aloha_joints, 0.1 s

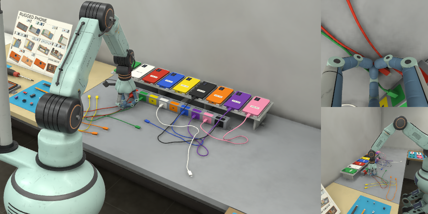R joints -11 39 97 -3 36 19, 491 98 1, 0 0 -100, 99 -11 0, 4, tips 0 -13 131, 8 4 132, -7 3 132. Torso joints 245. Base. Camera -874 -842 1019, 74 41 -53, 48 -87 0
[-0.186, 0.674, 1.692, -0.048, 0.622, 0.329, 0.03, 0.000, -0.013, 0.131, 0.008, 0.004, 0.132, -0.007, 0.003, 0.132, 0.245, 0.000, 0.000, 0.000]

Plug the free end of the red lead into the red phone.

[-0.187, 0.655, 1.697, -0.048, 0.638, 0.329, 0.00, 0.000, -0.011, 0.131, 0.003, 0.002, 0.129, -0.003, 0.001, 0.129, 0.245, 0.000, 0.000, 0.000]
